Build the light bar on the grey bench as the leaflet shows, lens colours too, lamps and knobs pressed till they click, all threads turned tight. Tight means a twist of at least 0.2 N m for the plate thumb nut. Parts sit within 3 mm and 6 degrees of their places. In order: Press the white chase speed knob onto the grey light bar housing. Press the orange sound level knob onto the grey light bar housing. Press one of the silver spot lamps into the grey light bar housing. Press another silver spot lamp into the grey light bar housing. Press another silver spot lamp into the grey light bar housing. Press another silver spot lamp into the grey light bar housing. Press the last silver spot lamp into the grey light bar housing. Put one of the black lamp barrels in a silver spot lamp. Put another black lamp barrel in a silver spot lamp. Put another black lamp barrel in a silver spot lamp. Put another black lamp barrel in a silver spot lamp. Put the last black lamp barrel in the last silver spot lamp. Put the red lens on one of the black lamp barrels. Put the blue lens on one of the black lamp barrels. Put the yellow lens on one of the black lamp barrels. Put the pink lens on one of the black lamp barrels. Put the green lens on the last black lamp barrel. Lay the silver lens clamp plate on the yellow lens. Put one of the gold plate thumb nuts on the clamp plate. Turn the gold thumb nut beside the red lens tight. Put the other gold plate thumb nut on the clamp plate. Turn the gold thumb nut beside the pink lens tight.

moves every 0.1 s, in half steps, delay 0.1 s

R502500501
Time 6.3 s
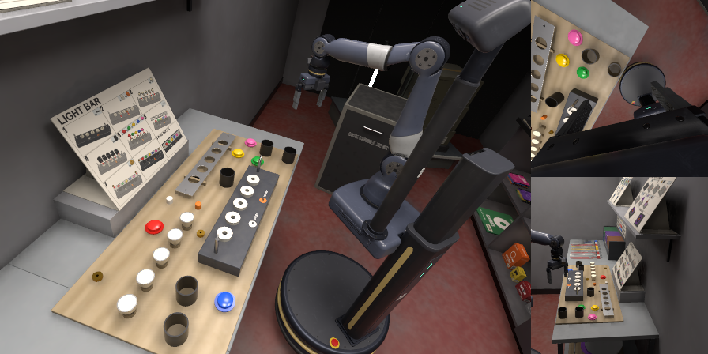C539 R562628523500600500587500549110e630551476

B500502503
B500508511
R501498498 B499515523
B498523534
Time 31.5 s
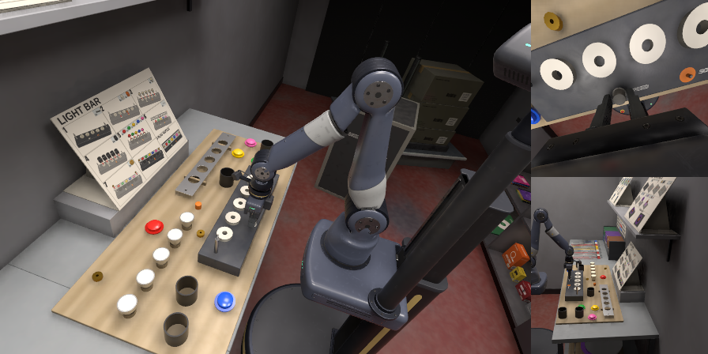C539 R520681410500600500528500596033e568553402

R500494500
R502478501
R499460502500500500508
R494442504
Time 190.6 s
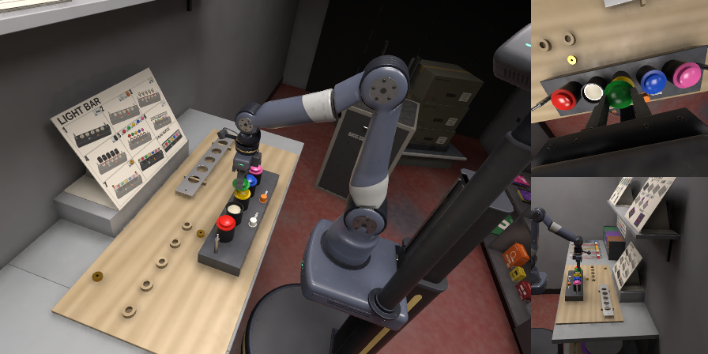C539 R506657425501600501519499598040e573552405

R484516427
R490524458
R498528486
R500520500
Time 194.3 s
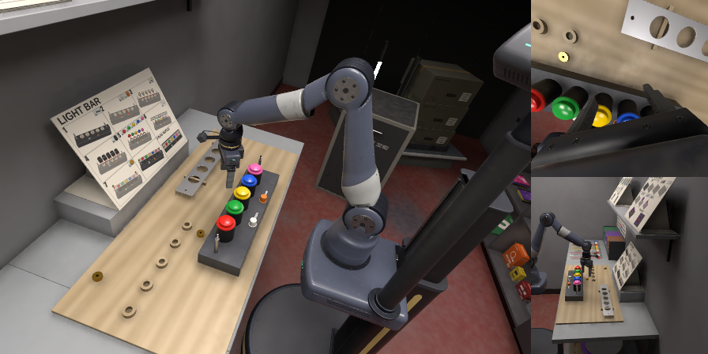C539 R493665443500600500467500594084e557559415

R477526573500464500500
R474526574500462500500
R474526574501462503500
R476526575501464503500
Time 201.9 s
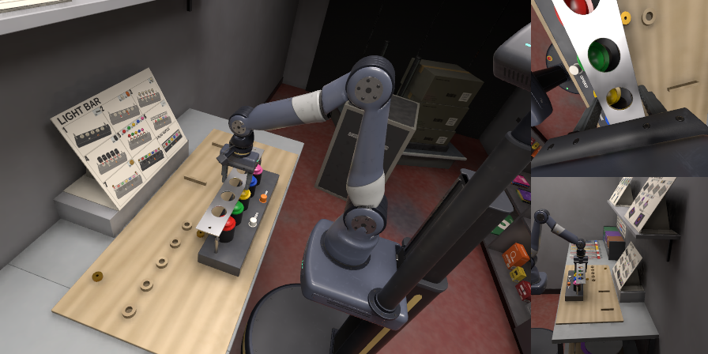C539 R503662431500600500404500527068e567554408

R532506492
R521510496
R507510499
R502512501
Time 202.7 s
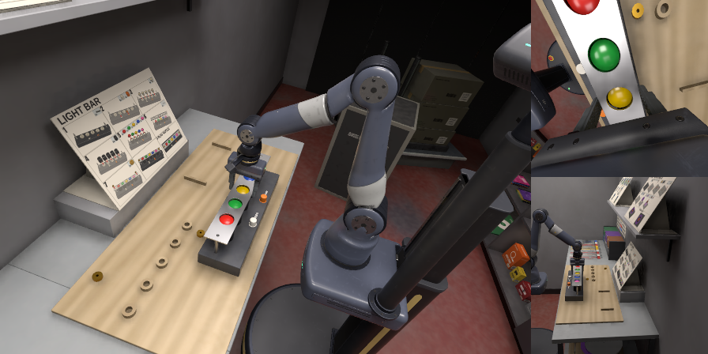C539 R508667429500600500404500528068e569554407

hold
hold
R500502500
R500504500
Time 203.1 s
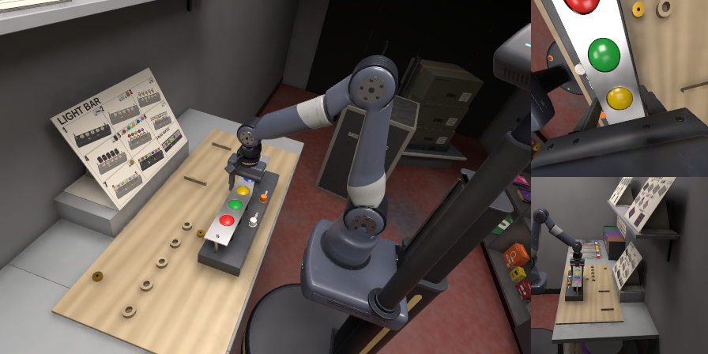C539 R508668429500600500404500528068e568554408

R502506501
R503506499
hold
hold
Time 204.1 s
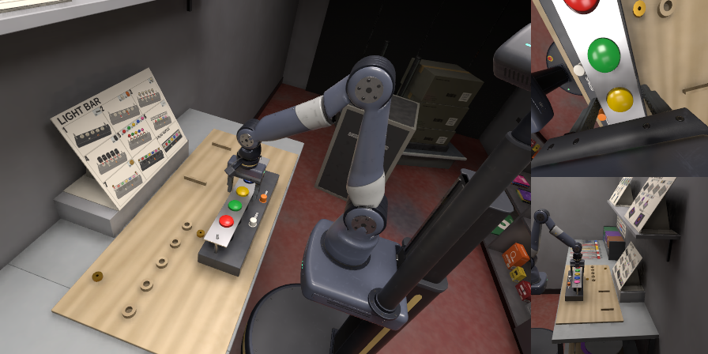C539 R508670429500600500404500528078e567554408

R502496501
R502480501
R500460500
R498434499500498500500
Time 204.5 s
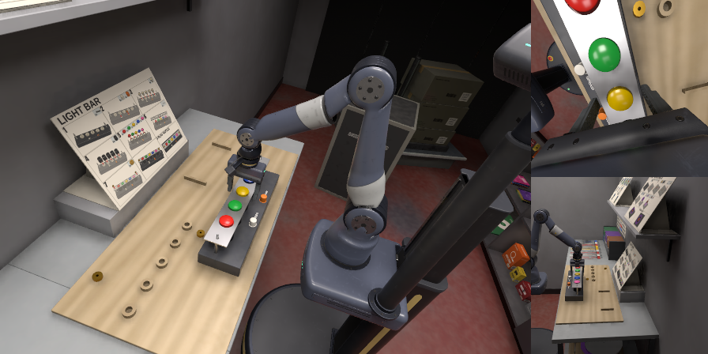C539 R508668429500600500404500528078e568554408

R493418495500494500462
R483436484497482501500
R473468473496470500500
R467492470496464500500
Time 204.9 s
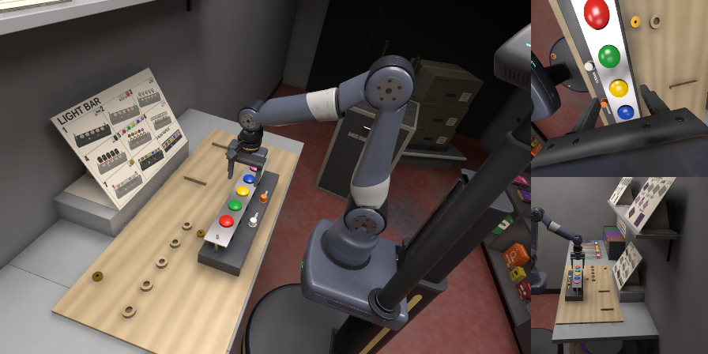C539 R507654427499600499402500522069e575552405

R465502469496462500500
R465504469494464499500
R466506468494464499500
R465506469496464500500
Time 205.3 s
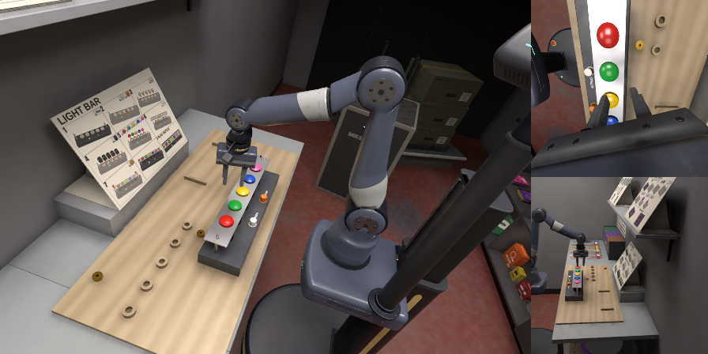C539 R499653420501600496400500494040e569553404

R466506468494462499500
R466506468494462499500
R468506468494464499500
R468504468495464498500
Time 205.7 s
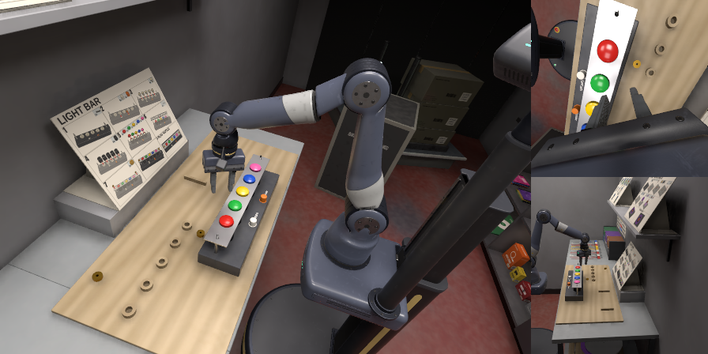C539 R491654413503600492406500466040e562556404

R465506469496464498500
R465514469496464498500
R469524471495466498500
R477554479496474498500
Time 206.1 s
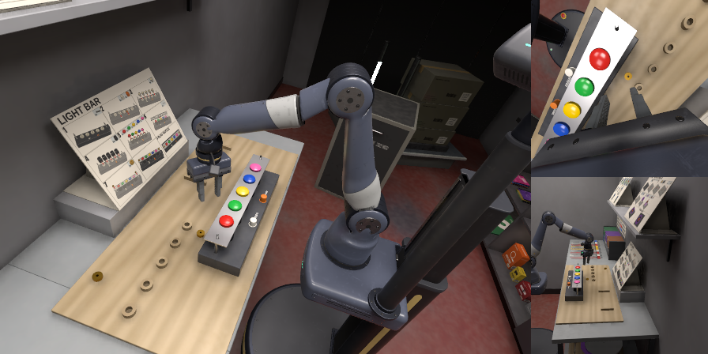C539 R484657406508599491419501442040e553559403

R486584487498484499500
R494600493
R499596497499498502500
R502574501
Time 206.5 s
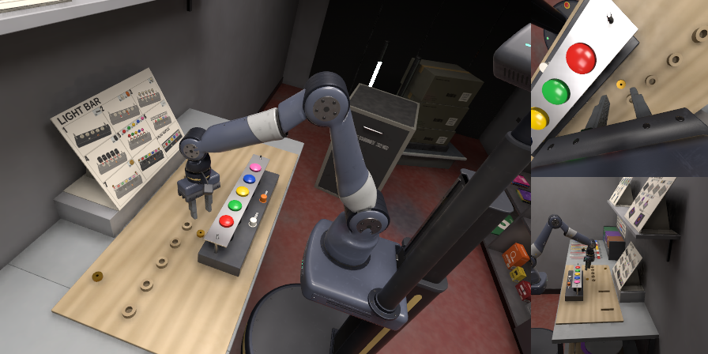C539 R479673403510599490428501431040e542566403

R504546502
R504520502
hold
hold
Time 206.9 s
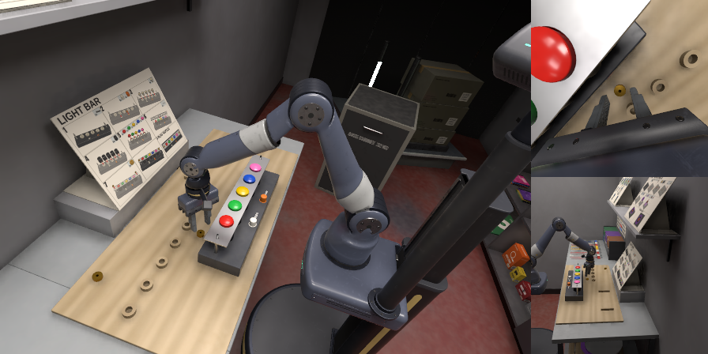C539 R480684403510599490428500431040e537571403

hold
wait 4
R502510501
R501522503
R501532503
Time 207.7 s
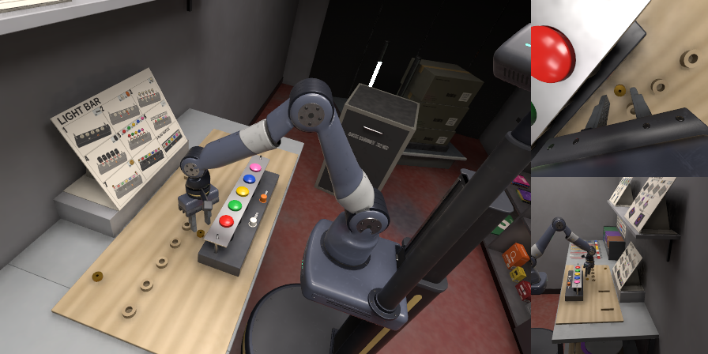C539 R480685403509599490428500431040e537571403

R502534501
R502530501
R502520501
R502508501
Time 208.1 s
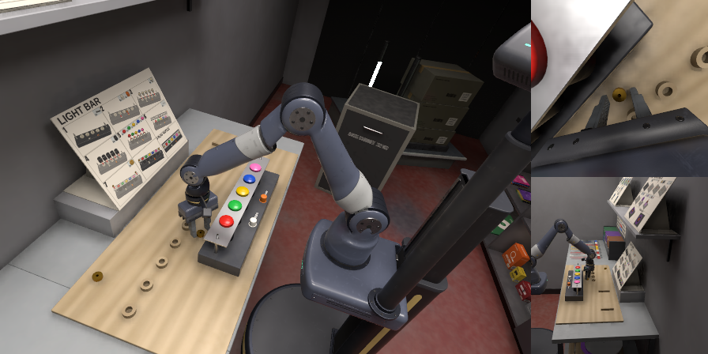C539 R480692403510599490428500431040e533574404

R502502501
hold
R502498501500500500460
hold
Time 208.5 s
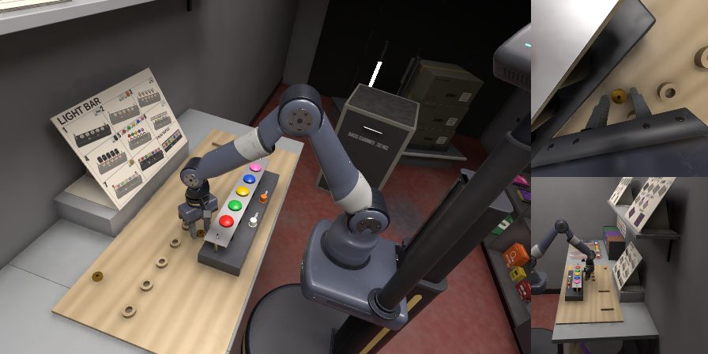C539 R479694403510599490428500431040e532575404

hold
hold
hold
hold
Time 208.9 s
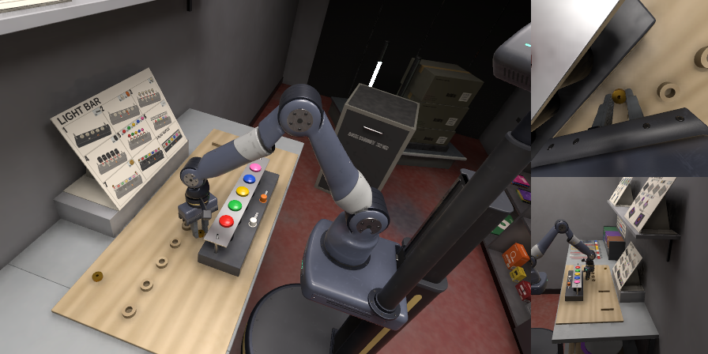C539 R479694403510599490428500431024e532575404

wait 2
R502482501
R502460501
R502432501
R503412499
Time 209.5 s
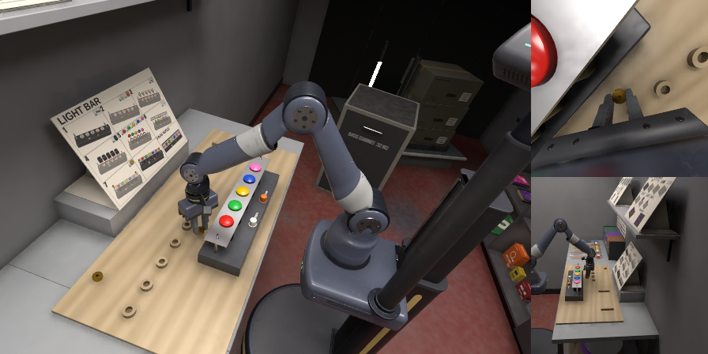C539 R480688403510599490428500431024e534573403

R505402493500508500500
R511406485500518500500
R514426478500526500500
R517452472498532499500
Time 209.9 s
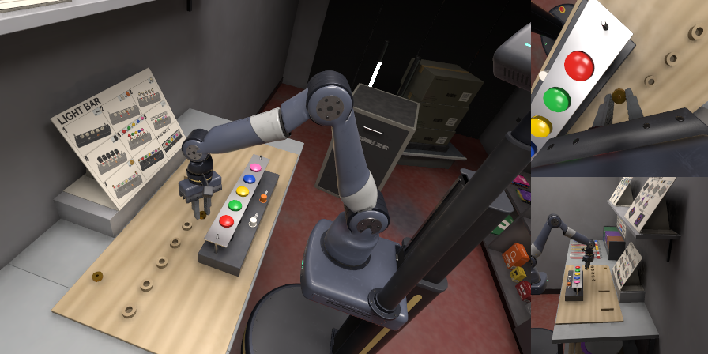C539 R481668401508599489422500438024e545564402

R517470472498534499500
R517476471500536500500
R517482471500536500500
R517486471500534500500
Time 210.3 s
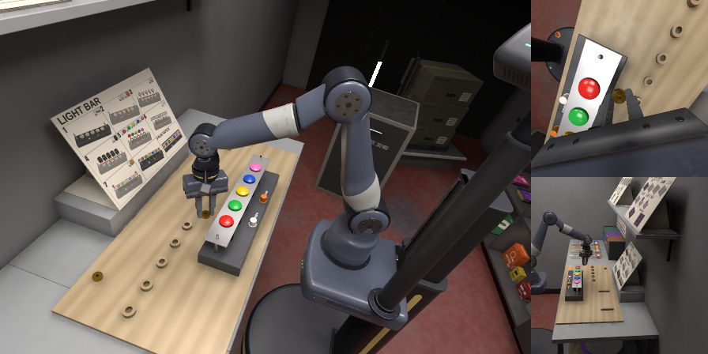C539 R484661394505599487408500461024e552560399

R517490471500534500500
R519492471500534500500
R517492472500536500500
R517492471500536500500
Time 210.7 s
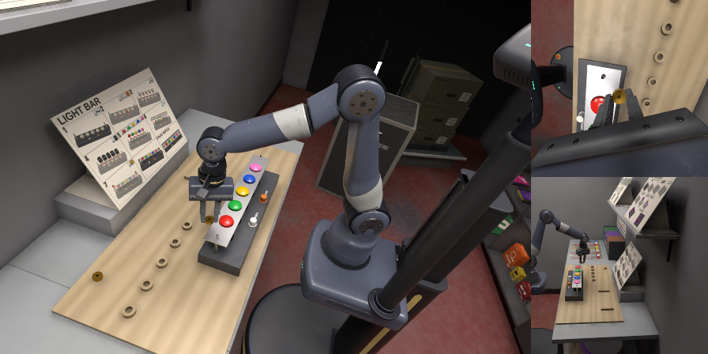C539 R488659388502599487401500486024e558557397

R517494471498536499500
R517494472498534499500
R516496474500532500500
R516496474500530500500
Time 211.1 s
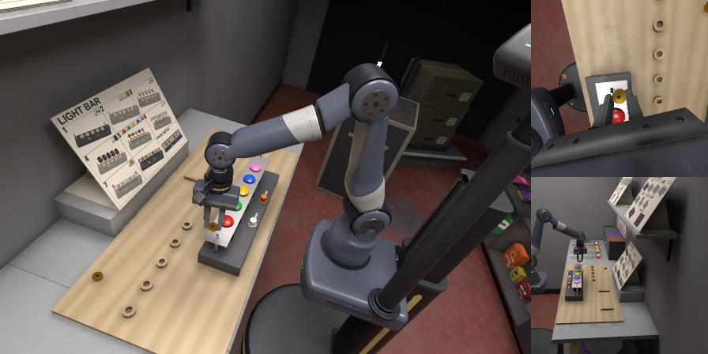C539 R491658381499599486401500513024e562555395

R513500482500522500500
R507502490500514500500
R504502495
hold
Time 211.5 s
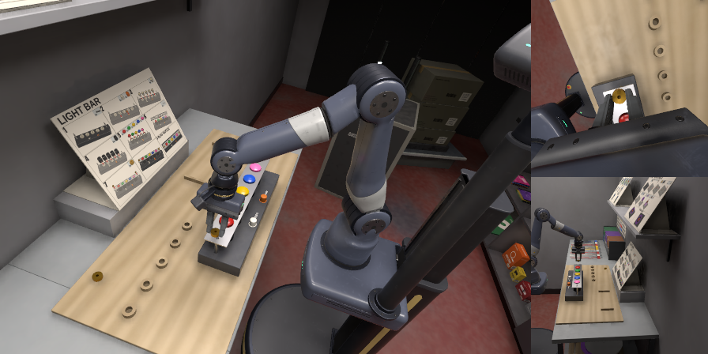C539 R493659377496599487404500528024e565554394

hold
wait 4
R505504509
R508510517
R508514517
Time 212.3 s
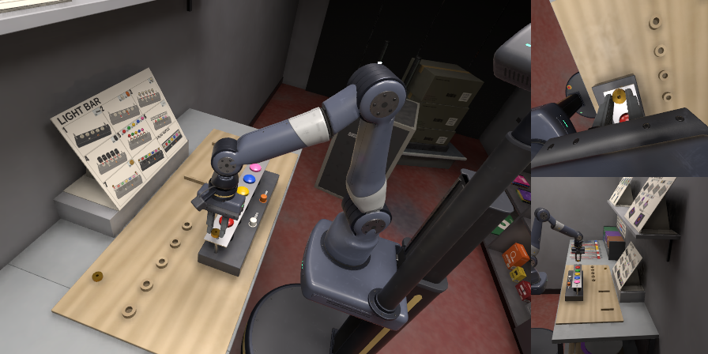C539 R493659378497599487404500528024e565554394

R506514511
R503514503
R502512501
hold
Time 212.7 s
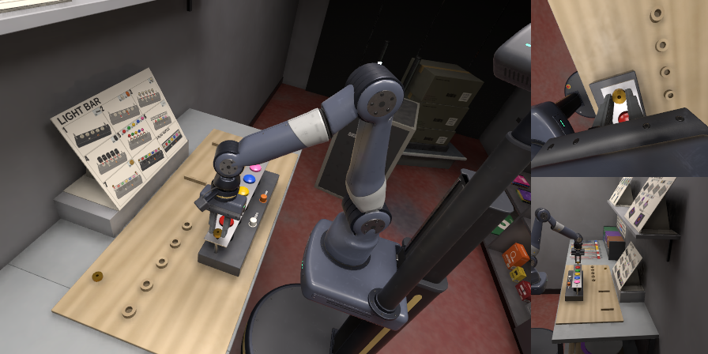C539 R494663380497599487404500528024e564555395

R502500501499500502500
hold
hold
R502502501
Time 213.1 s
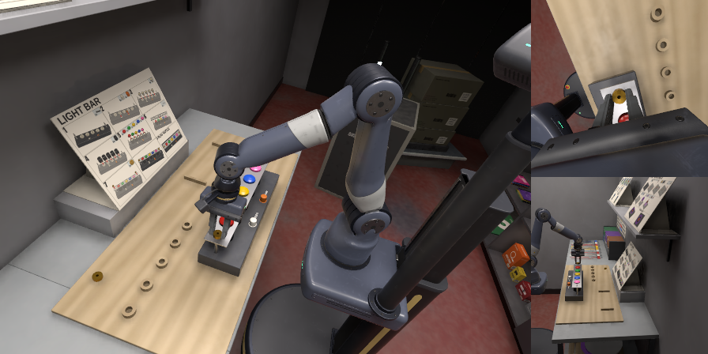C539 R494664380496599487404500528024e564555395

R502506501
R502508501
R500508500500500500510
hold
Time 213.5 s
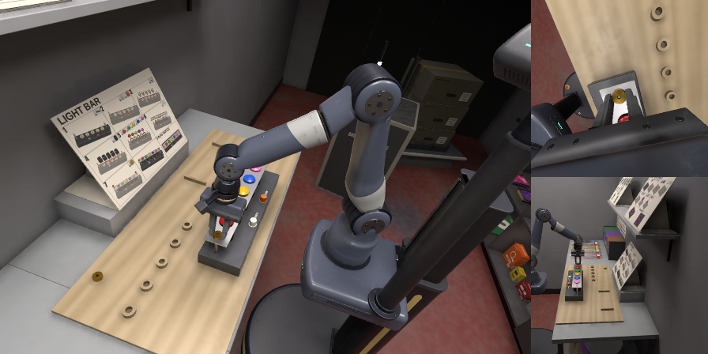C539 R494664380496599487404500528024e563555395

hold
R502500501
hold
R502498501504500500500
R502498501510500498500
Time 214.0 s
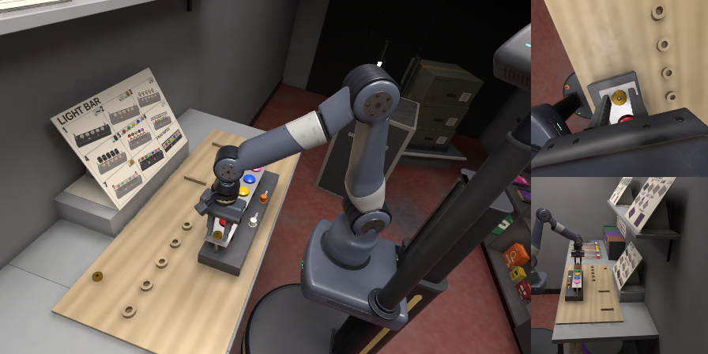C539 R494665380496599487404500528034e563555394

R502500501513500495500
R501500503515500496500
R501500503514500498500
R501498503510500498500
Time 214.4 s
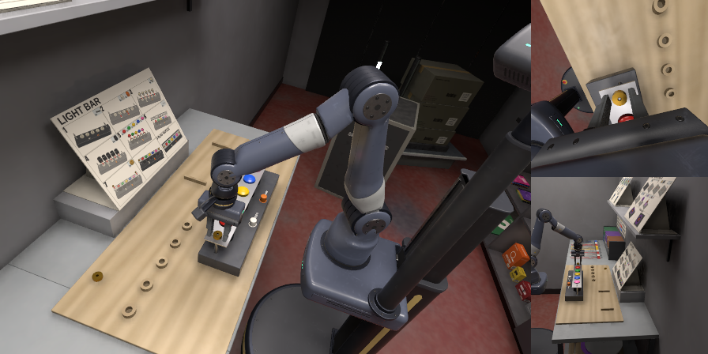C539 R494666380499600496404500528034e561556392

R502498501
hold
hold
hold
R501500503500460500500
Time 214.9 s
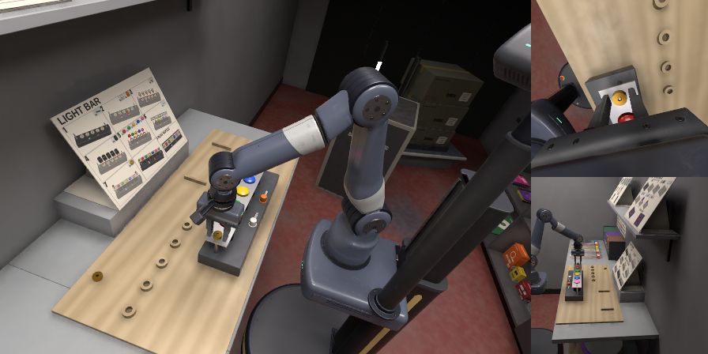C539 R494666380500600500404500528034e561556392

R501500503500420500500
R502500501500406500500
R502498501498406499500
R502498501498404499500
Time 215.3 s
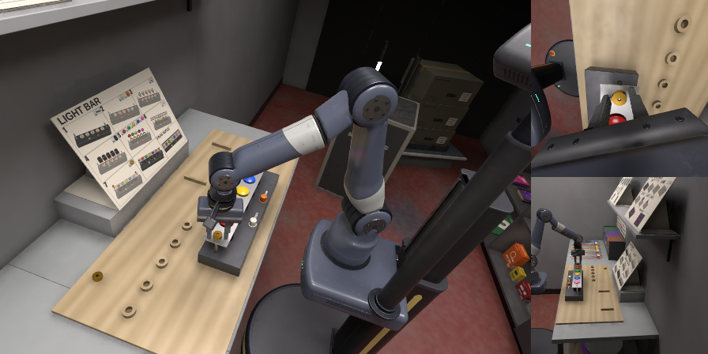C539 R494666380500600500402500481034e561556392

R502500501500406500500
R502500501500406500500
R502498501500404500500
R501498503500404500500
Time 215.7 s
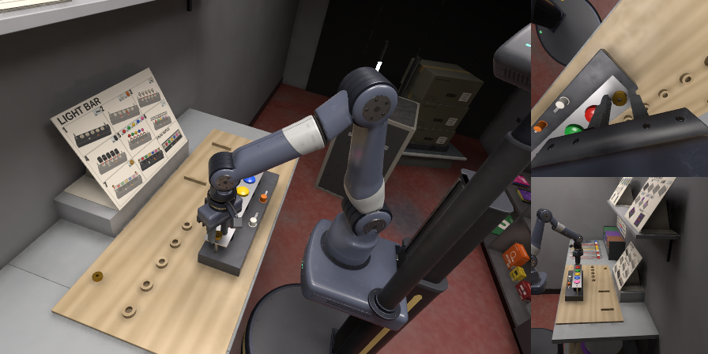C539 R495666380500600500440500420034e561556392

R502498501500410500500
R502500501498444499500
R502500501498480499500
hold
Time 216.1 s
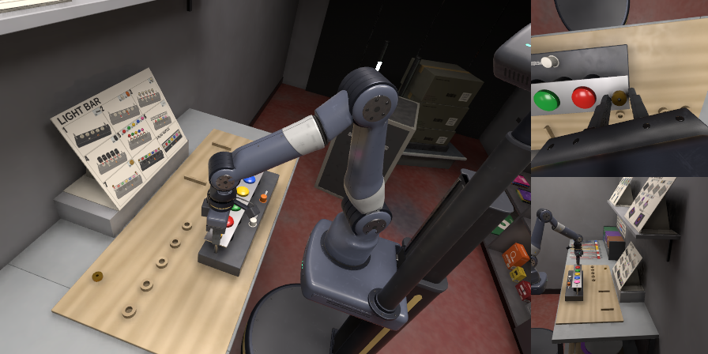C539 R495666380500600500495500400034e561556392

R501498503500500500466
hold
hold
hold
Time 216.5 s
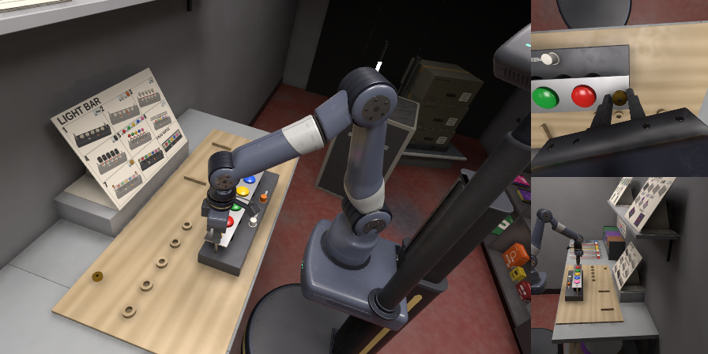C539 R494666380501600500496500400025e560556392

hold
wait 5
R503500503500548500500
R503500503502594501500
R503500503502610501500
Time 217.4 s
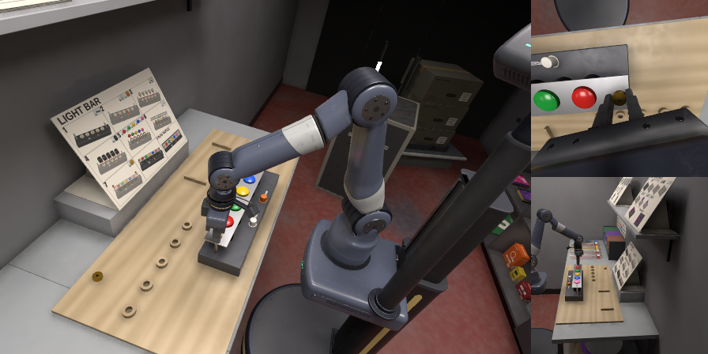C539 R494666380500600499483500402024e560556392

R503500503502612501500
R503500503502610501500
R503500503502610501500
R503500503500610500500
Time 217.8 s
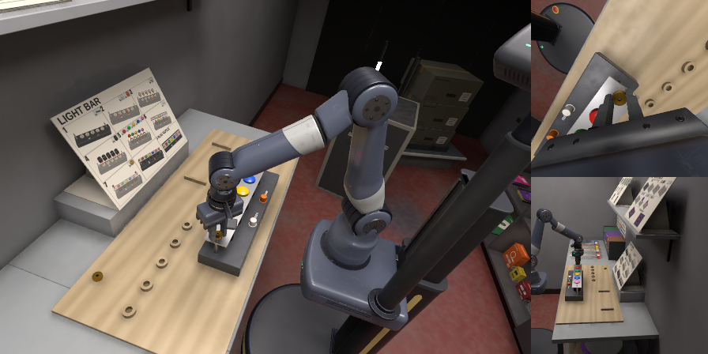C539 R494666380500600500415500447024e561556392

R503500503500610500500
R503500503500610500500
R503500503502610501500
R503500503502610501500
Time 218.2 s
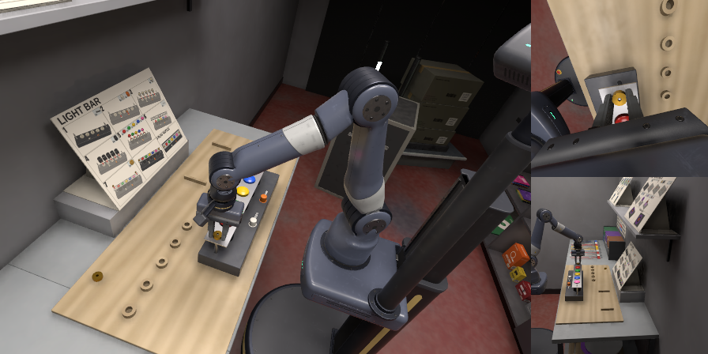C539 R494666380500600500404500527024e561556392

R503500503500610500500
R503500503500610500500
R503500503500612500500
R503500503500610500500
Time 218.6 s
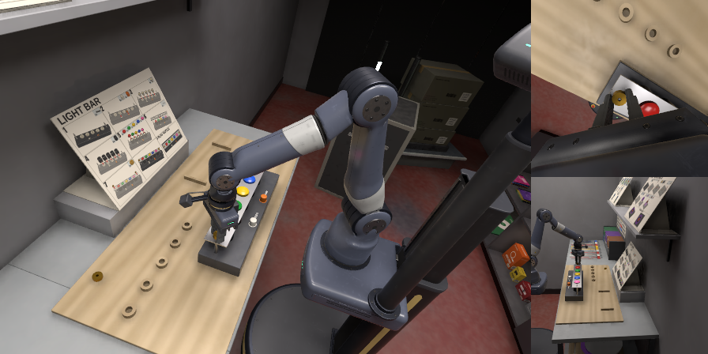C539 R494666380500600500456500590024e561556392

R503500503502610501500
R503500503502610501500
R504500502500610500500
R504500502500610500500
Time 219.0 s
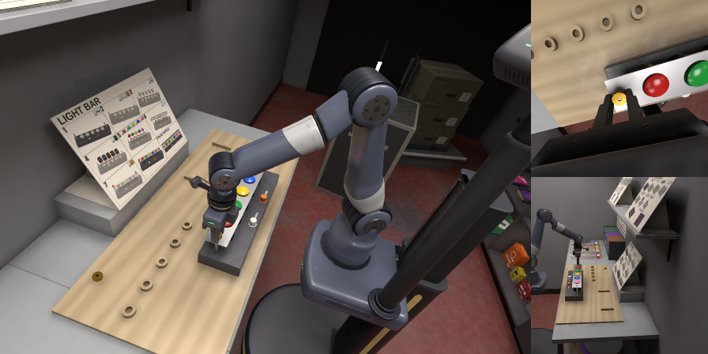C539 R494666380500600500538500593024e561556392

R504500502500612500500
R504500502500610500500
R504500502500612500500
R504500502500610500500
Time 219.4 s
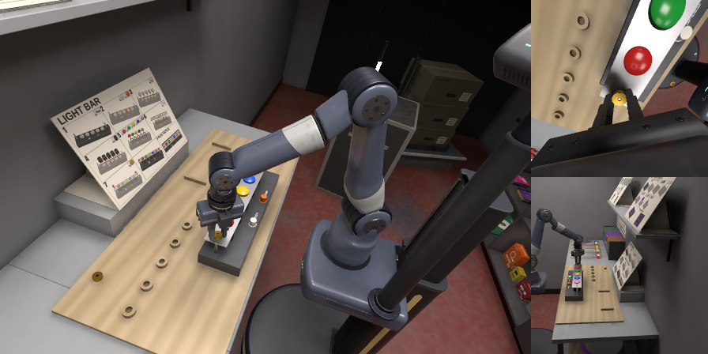C539 R494666380500600500594500535024e561556392

R504500502500612500500
R504500502500612500500
R504500502501610498500
R504500502501610498500
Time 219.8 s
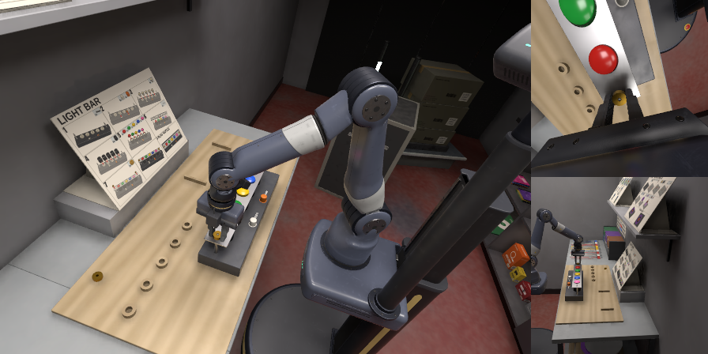C539 R494666380500600499589500454024e561556392

R504500502502602501510
R504500502502566501507
hold
hold
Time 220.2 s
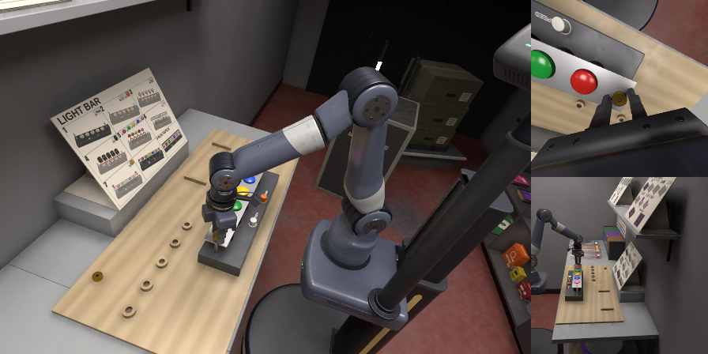C539 R495666380500600500538500408031e561556392

R499498502500492500500
R499498502498454499500
R501500503498412499500
R502500501500394500500
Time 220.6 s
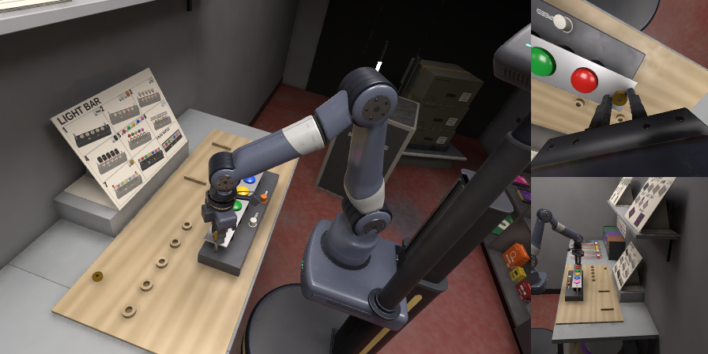C539 R495666380500600500550500414031e560556392

R502498501500390500500
R502498501500390500500
R501500503498388499500
R502500501498388499500
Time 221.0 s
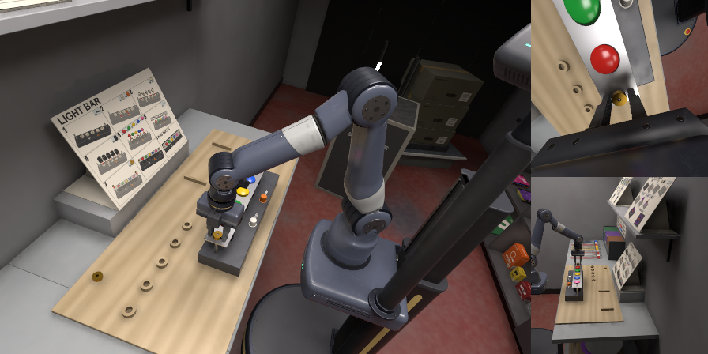C539 R495666380500600500597500478031e561556392

R502498501500392500500
R502498501500390500500
R501500503500388500500
R501500503500390500500
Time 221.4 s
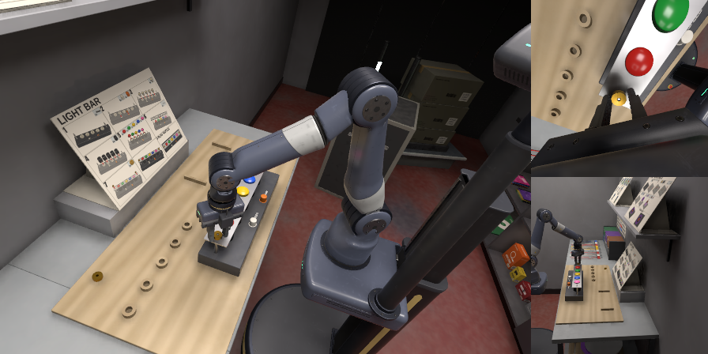C539 R495666380500600500582500558031e561556392

R502498501498390499500
R502498501498390499500
R501498503500390500500
R502500501500392500500
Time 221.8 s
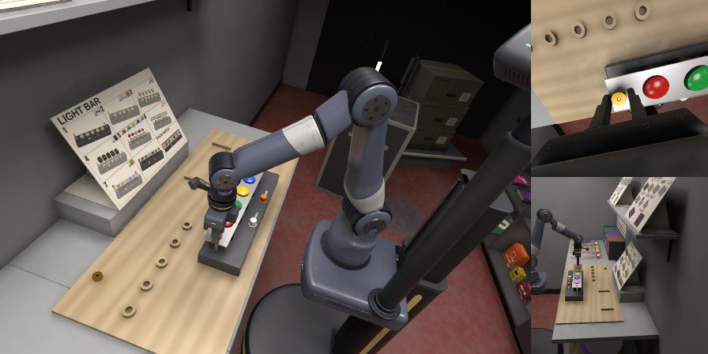C539 R495666380500600500511500599031e561556392

R502500501500390500500
R502500501500388500500
R502498501500390500500
R502498501500390500500
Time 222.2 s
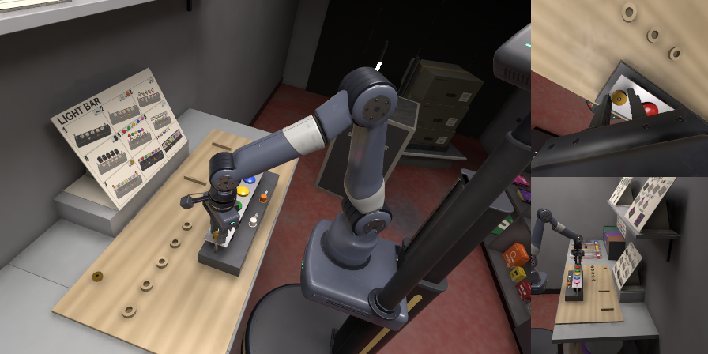C539 R495666380500600500434500575031e561556392

R501498503500390500500
R501498503500388500500
R502500501500390500500
R502500501500388500500
